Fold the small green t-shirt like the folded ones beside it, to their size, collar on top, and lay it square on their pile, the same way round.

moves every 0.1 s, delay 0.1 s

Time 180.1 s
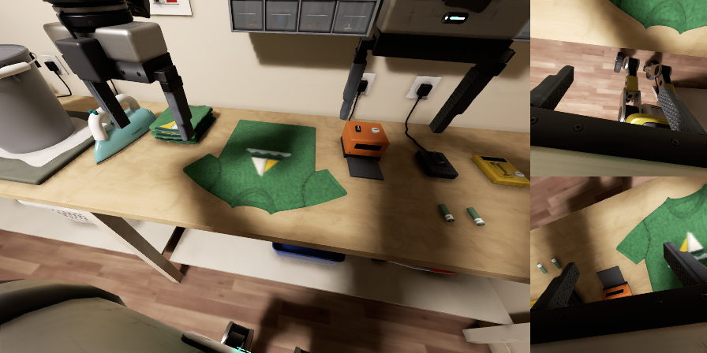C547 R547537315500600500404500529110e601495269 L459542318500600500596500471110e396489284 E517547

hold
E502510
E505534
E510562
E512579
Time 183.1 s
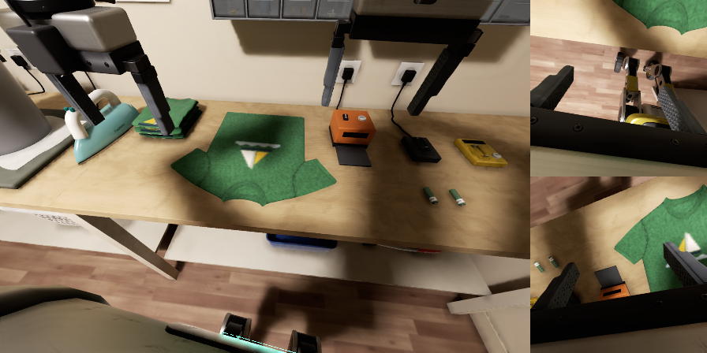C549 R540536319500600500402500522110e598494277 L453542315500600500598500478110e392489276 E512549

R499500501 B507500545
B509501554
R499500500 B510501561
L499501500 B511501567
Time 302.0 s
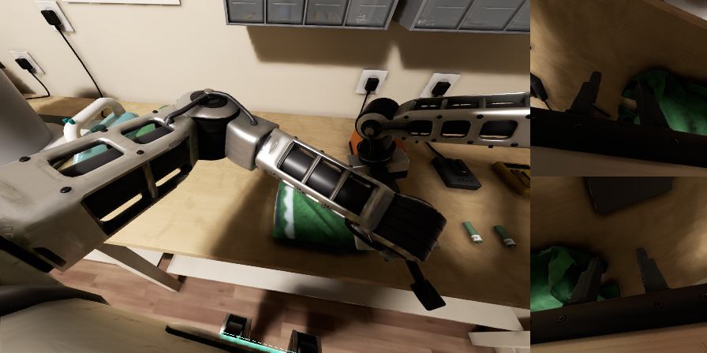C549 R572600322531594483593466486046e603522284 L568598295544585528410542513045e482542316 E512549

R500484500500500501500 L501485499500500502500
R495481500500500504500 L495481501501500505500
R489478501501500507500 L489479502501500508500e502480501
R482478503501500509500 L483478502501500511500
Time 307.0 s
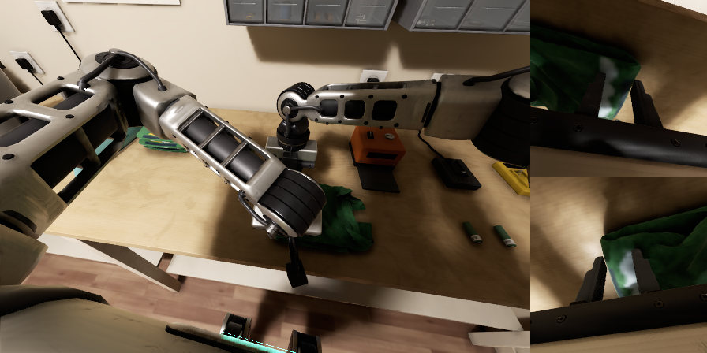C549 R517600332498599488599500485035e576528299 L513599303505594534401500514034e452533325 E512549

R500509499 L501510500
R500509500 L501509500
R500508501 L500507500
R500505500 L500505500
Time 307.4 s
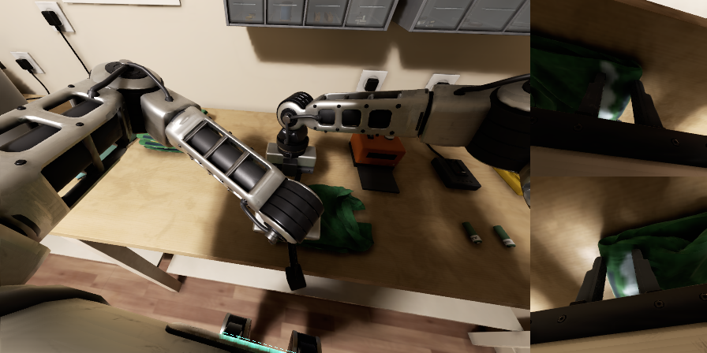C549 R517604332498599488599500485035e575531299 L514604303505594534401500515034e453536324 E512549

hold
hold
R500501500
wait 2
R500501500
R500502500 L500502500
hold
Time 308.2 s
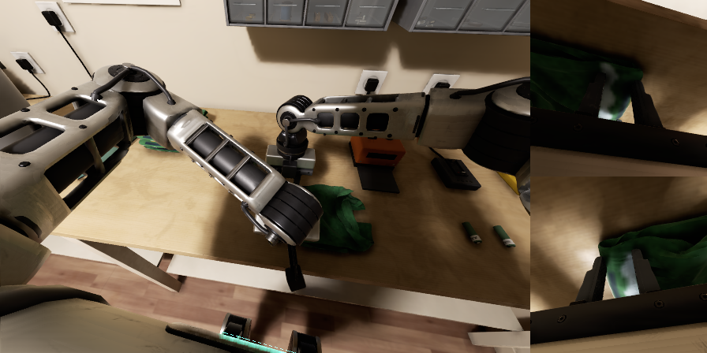C549 R517605332498599488599500485034e575531299 L514605303505594534401500515034e453536324 E512549

L500502501
hold
R500502500
L500502500
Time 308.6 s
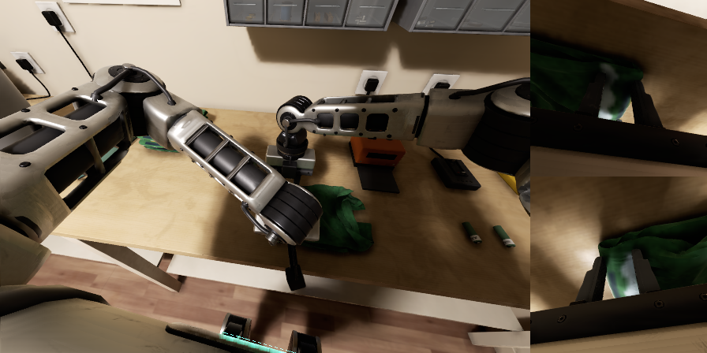C549 R517605332498599488599500485035e575532299 L514605303505594534401500515034e453537325 E512549

hold
L500503500
R500502500
hold
R501502500500500501495 L500502501500500500495
hold
R501502500 L500502500
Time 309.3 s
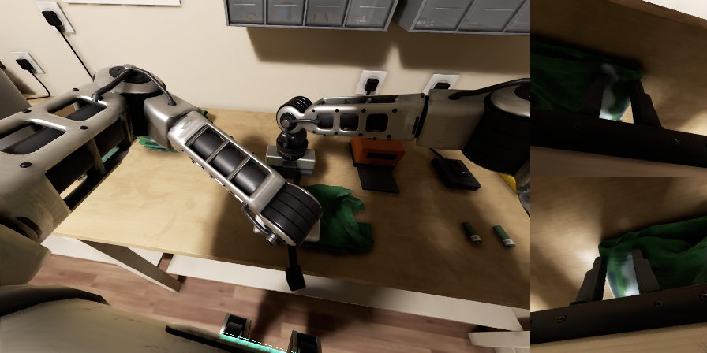C549 R517606332498599488599500485030e576532299 L514605304506594534401500515029e453537325 E512549

R501502500 L501502500
R501503499500500500496 L501503500499500500496
R502503499 L501502500
R502502500500500500497 L501502500
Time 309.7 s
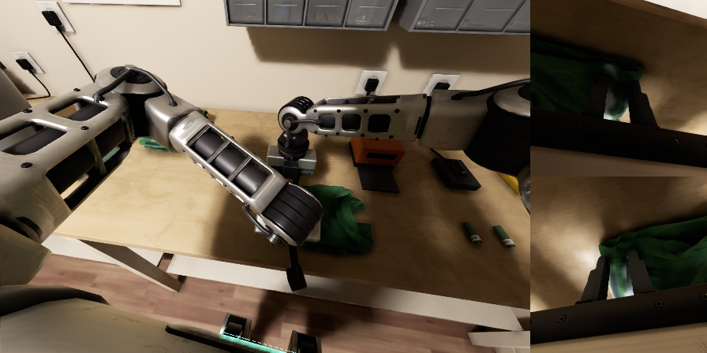C549 R518606332498599488599500486026e576532299 L514605303506594534401500515025e453537324 E512549

hold
R501503500500500500497 L502503500500500500495
R502503500
L501502500
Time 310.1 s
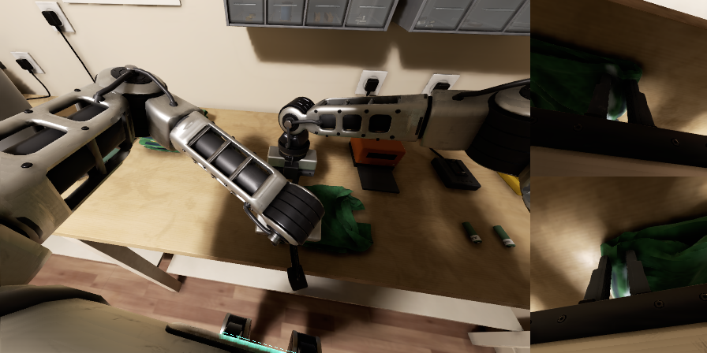C549 R518606332498599488599500486021e576532299 L515605303506594534401501515021e453537324 E512549

R502503500 L502502500
R503503500499500500496 L502502500500500500495
L502502500
R502503500
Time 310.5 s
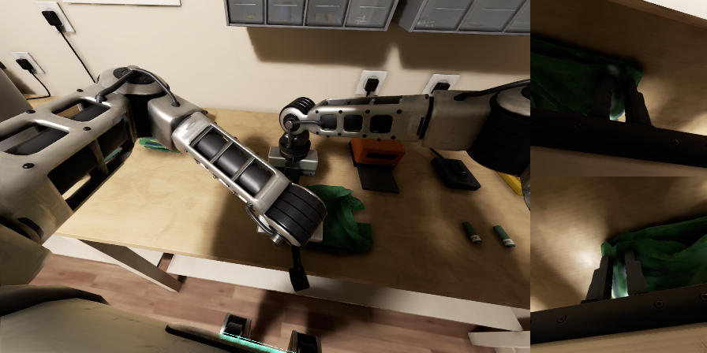C549 R519606332498599488599500486017e576532299 L515605303506594534401500515016e454537324 E512549

L501503500
R503503500500501500495 L502503500499500500496
L502502500
R503504500500500500500 L502502500
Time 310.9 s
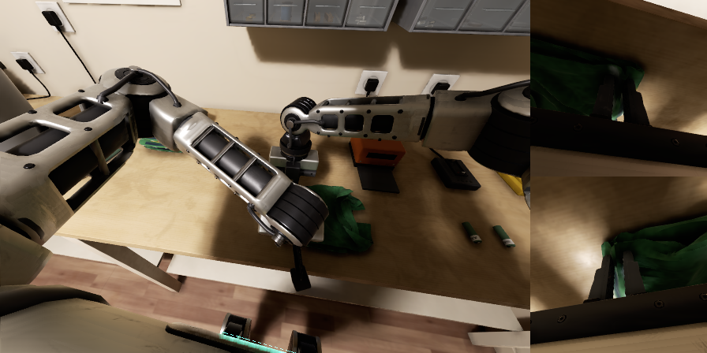C549 R519606332498599488599500485014e577532298 L516605303505594534401500515013e455537324 E512549

R503504500 L502503500500500500497
R504503500500500500493 L502503500500500500493
R504504500500500500493 L502502500500500500494
R503504500 L503502500
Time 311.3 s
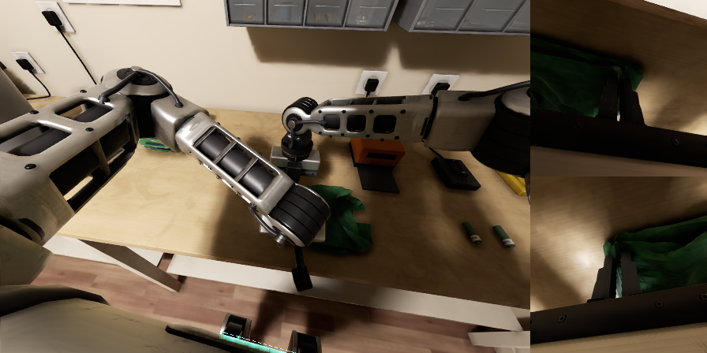C549 R520606332497599488599501485008e578532298 L516605303505594534401500515005e455537324 E512549

R503504500
R504504500 L502503500
L502503500499500500490
R503503500
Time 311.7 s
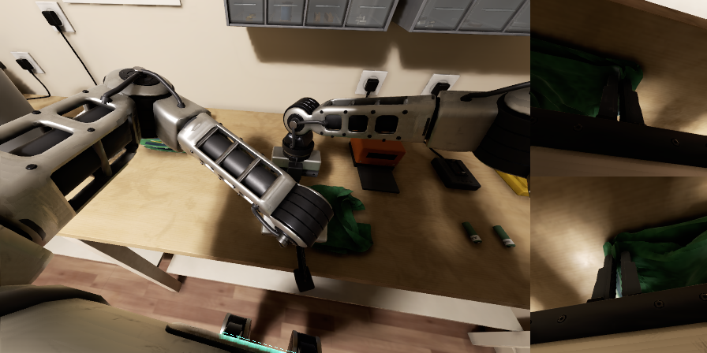C549 R520606331497599488599501485008e578532298 L517605303505594534401500515004e456537324 E512549

L501502500
R502504500
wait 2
R502503500
R502502500499500499500 L500501501
R502500501 L500498501
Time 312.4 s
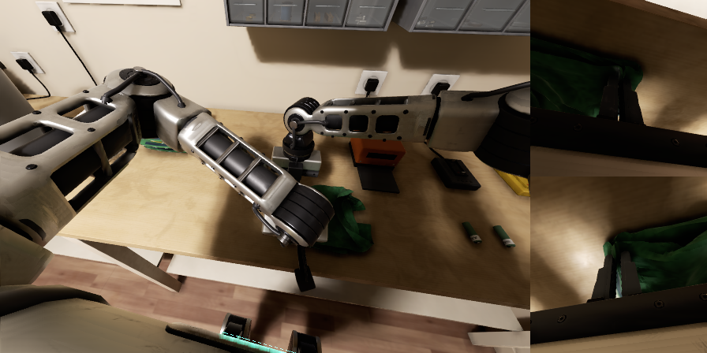C549 R520606331498599488599501485008e578532298 L517605303505594534401500515004e456537324 E512549

R502498501500500499500 L500496501
R502495501 L501494501
R501492502 L501492502
R500490502 L500490502
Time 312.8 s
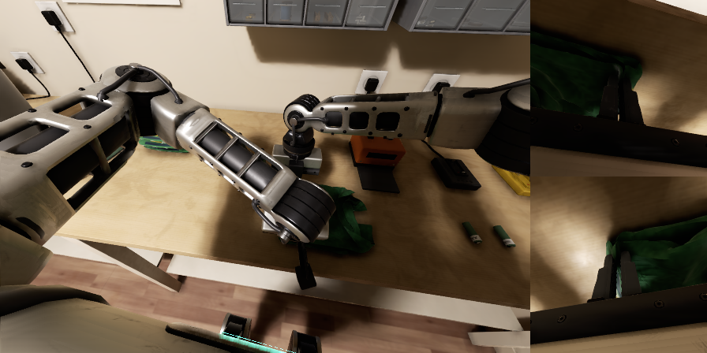C549 R521604331499599488599500485008e578531298 L517603303505594533401500515004e456536324 E512549

R500488502 L500489502
R500487502 L500487502
R500486502 L501486502
R500485503 L500485502
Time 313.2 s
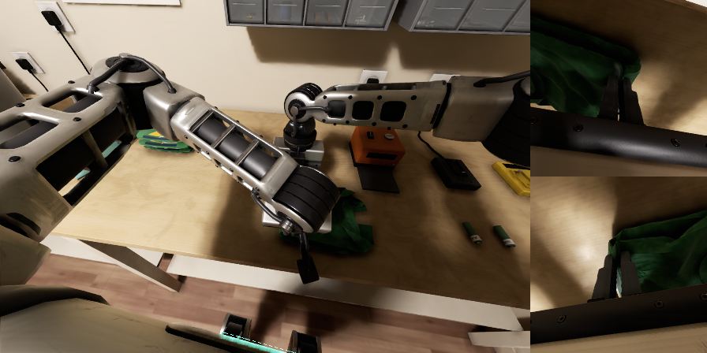C549 R521599332499599488599499485008e578528298 L517598304505594533401500515004e455534324 E512549

R500484503 L500484502
R500483503 L501483503
R501482503 L501483503
R501481503 L500481503
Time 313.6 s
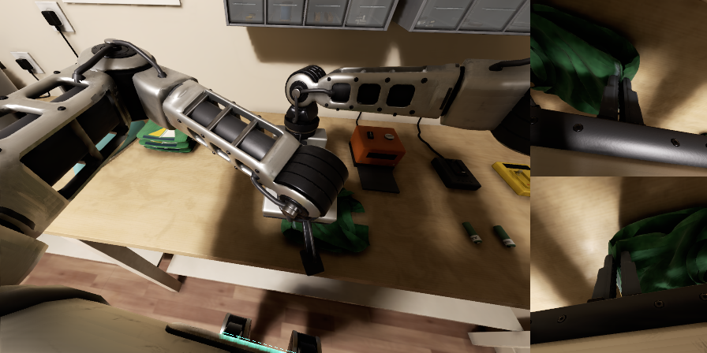C549 R521590334499599488599500486008e578524297 L518590305505594533401500515004e454529325 E512549

R500481503 L500480503
R500480503 L500480503
R500480503 L501480503
R501479503 L501480503
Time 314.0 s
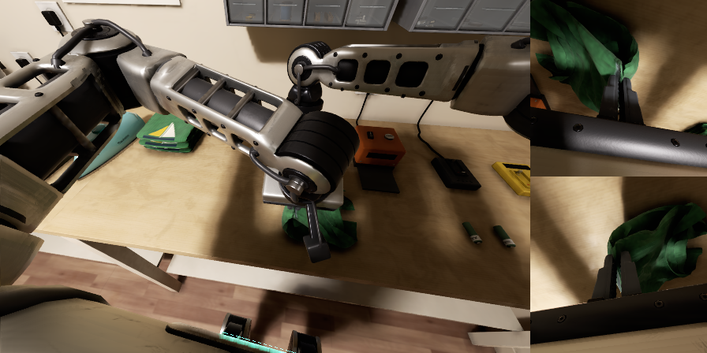C549 R521583335499599488599500485008e578521297 L518582307505594533401500515004e452525324 E512549

R500479503 L501479504
R500479504 L500478504
R500479504 L500478504
R500478503 L501479504
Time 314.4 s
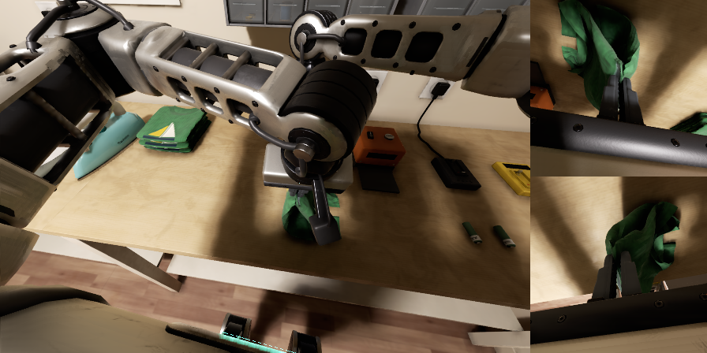C549 R521573336499599488599500485008e577516297 L518572308505594533401500515004e451520324 E512549

R500478503 L501479503e498484497
R501479503 L500479503e498486497
R501479504 L500478504
R500479504500501500500 L500479504
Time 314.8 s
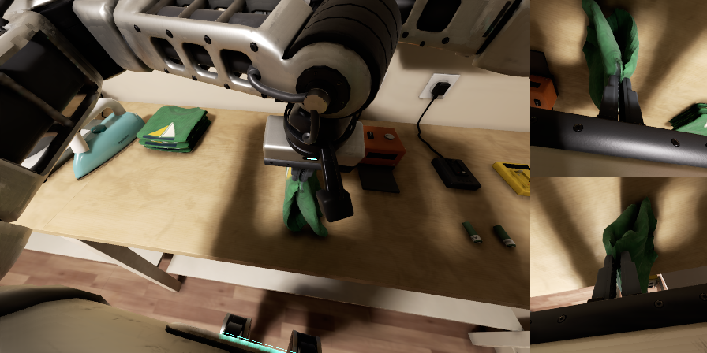C549 R522564338499599488599500485008e576512296 L518563310505594533401500515004e450514323 E512549

R501479504500502500500 L500479504500501500500
R501480503500503500500 L499480504500503501500e495483495
R502481503500503501500 L499480503501504501500e493477493
R502481503500504501500 L498481504501504501500e493482494
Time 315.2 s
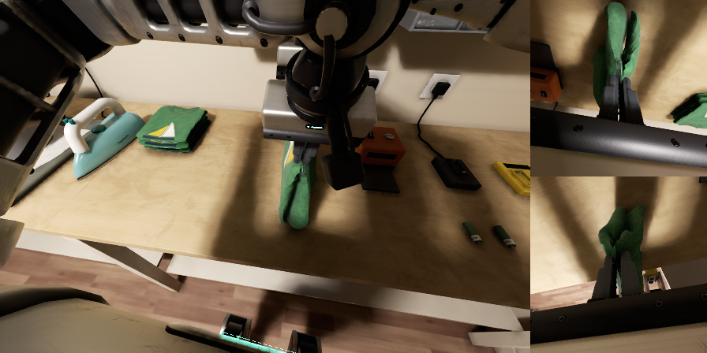C549 R522554339498599488598500482008e574508295 L518554311505594533402499518004e449509321 E512549

R503482503500506501500 L497482504500505501500
R502483503500507502500 L496483504500507501500
R503483503501508502500 L496483504501508502500
R504484502501509502500 L495484504501509502500
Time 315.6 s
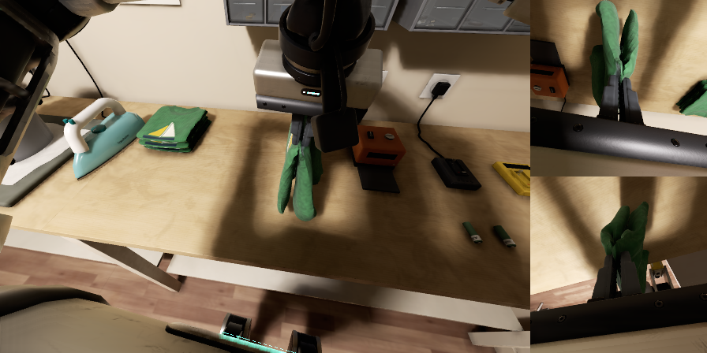C549 R523547341494599488596502473008e574505294 L516546313507594534404498527004e446503319 E512549

R505485501501510502500 L495486504501510502500e489490495
R504487501501511502500 L494488505501511502500e487487493
R504489501501511502500 L494488505501511502500e488491495
R504490500501512502500 L494489505501512502500
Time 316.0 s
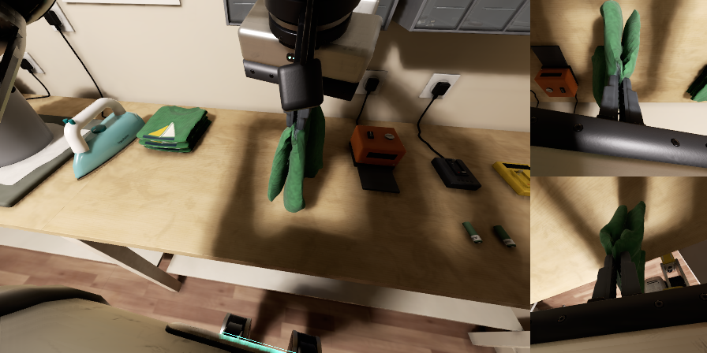C549 R525540341490599492591506459008e576502293 L514540315509594534409494541004e441499318 E512549

R505491500501512502500 L494491505501512503500
R505493499501513503500 L493493505501513503500
R504494499502513503500 L493494506502513502500
R504495498502514502500 L493496506502514502500
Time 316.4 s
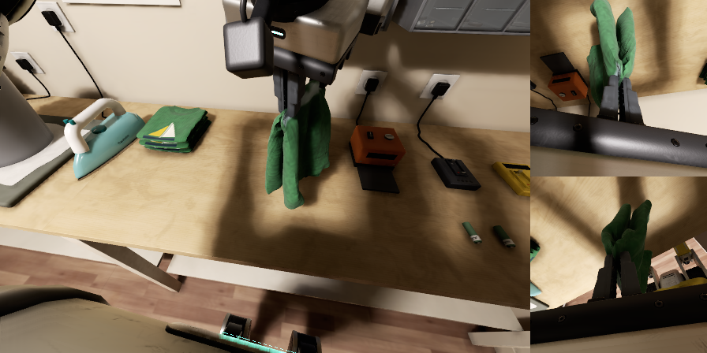C549 R527537341485599496581510442008e580500291 L511536317512594533419490558004e437499317 E512549

R504497497502514502500 L493498506502514503500
R504499497502514502500 L494499505502514503500
R504500496502514502500 L494500505502515502500
R503500495502515502500 L493500506503515502500
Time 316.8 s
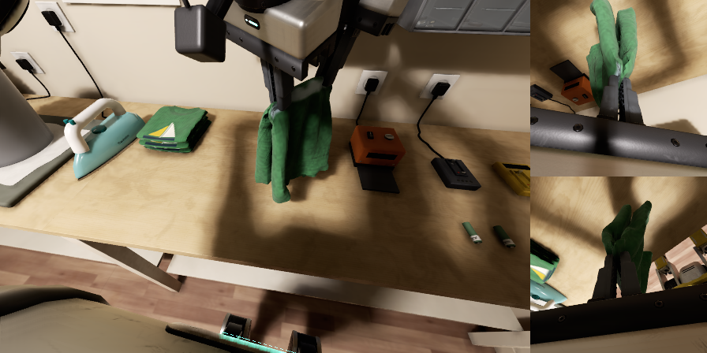C549 R528536340482598503567515427007e586499287 L508535320516593533433485573004e432502317 E512549

R503500495502515502500 L493500506503515502500
R503500495503514502500 L494500506503514502500
R503500495503514502500 L495500506503514502500
R502500494503515502500 L495500507502515502500
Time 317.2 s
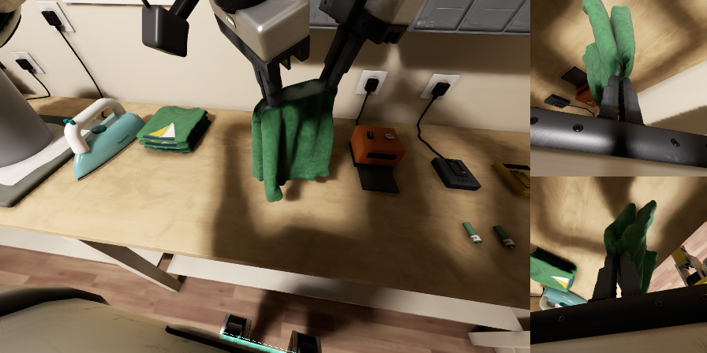C549 R530536337480597511549520415007e591498284 L505535323520592534451480585003e427505317 E512549

R501500494503514501500 L495500507502515501500
R501500494502514501500e506491490 L496500506503514501500
R501500494502514501500 L496500506503513501500
R501499494503513501500 L496500506503513501500
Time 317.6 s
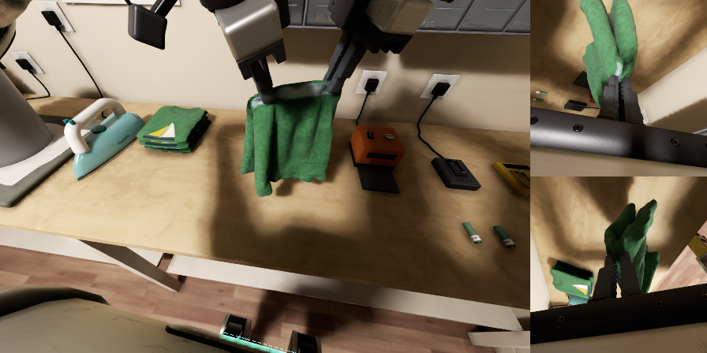C549 R530536335482596519529524407007e595495280 L504535325526591532472476593003e422508316 E512549

R501499494503512500500 L497500506503513500500
R500500494502512500500 L498500506503512500500
R499500495503512501500 L498500506503511501500
R500500495503511500500 L498500505502511501500
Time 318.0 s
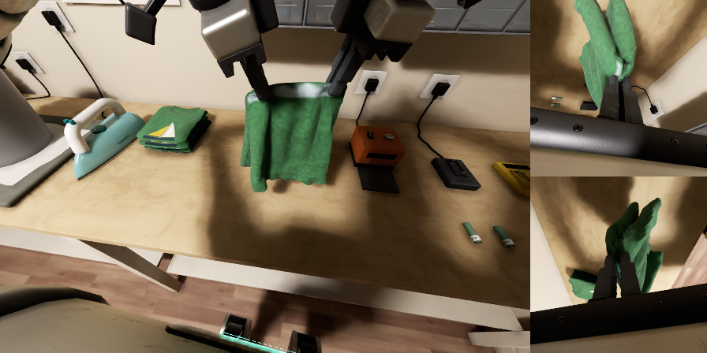C549 R530536332486595528508529405007e597491276 L502535328532590530491471595003e418512316 E512549

R500500495502510500500 L498500505502510500500
R499500496502509500500 L498500505502509500500
R499500496502508500500 L499500505502508500500
R499500496501507500500 L500500503502507500500
